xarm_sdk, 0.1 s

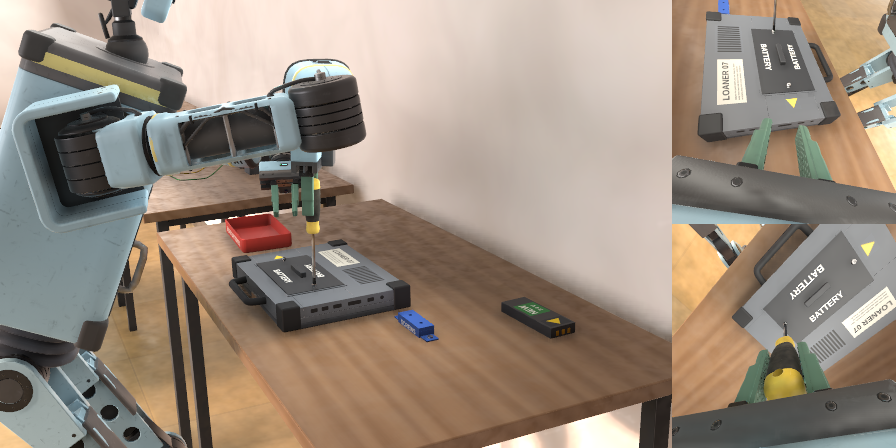R 392 -23 203, -4 1 -100, 33 94 0, 33. L 383 277 119, -13 -75 -64, -99 17 0, 30. Base. Camera 173 -1448 584, 18 94 -28, 98 -20 -5
right.set_servo_cartesian([391.8, -22.9, 202.9, -179.9, -2.6, 160.9])
right.set_gripper_position(253)
left.set_servo_cartesian([383.0, 276.9, 118.8, -179.7, -49.9, -100.0])
left.set_gripper_position(228)
base.move(0.0, 0.0, 0.0)

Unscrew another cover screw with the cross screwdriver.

right.set_servo_cartesian([392.8, -23.5, 200.9, -180.0, -2.1, 190.9])
right.set_gripper_position(1)
left.set_servo_cartesian([383.3, 277.0, 118.6, -179.7, -49.9, -100.0])
